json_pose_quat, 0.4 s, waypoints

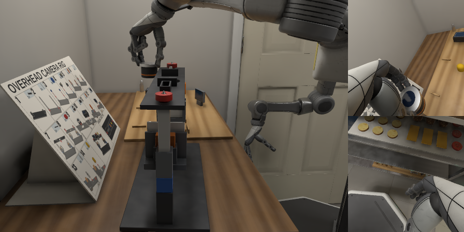R 300 -20 556, -62 1 -78, 73 36 -58, 104, tips 9 -10 133, 25 112 135, 7 113 135, -11 113 131. L 528 553 1058, 1 -1 -100, -100 -1 -1, 50, tips 13 -16 134, 26 -82 136, 7 -82 135, -11 -47 60. Base. Camera 7 1220 1177, 51 -79 -33, -84 -54 0
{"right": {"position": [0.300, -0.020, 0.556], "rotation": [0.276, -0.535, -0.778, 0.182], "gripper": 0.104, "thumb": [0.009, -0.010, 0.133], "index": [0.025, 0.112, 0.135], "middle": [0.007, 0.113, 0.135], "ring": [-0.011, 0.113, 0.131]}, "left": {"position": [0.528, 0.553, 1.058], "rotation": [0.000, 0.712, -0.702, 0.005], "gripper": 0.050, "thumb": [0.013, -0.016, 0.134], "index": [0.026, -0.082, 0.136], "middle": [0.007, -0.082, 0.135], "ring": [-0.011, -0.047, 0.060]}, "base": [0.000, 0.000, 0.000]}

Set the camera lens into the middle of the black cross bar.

{"left": {"position": [0.472, 0.643, 1.112], "rotation": [0.000, 0.713, -0.701, 0.001], "gripper": 0.035, "thumb": [0.014, -0.036, 0.131], "index": [0.025, -0.072, 0.134], "middle": [0.007, -0.073, 0.133], "ring": [-0.011, -0.046, 0.060]}}
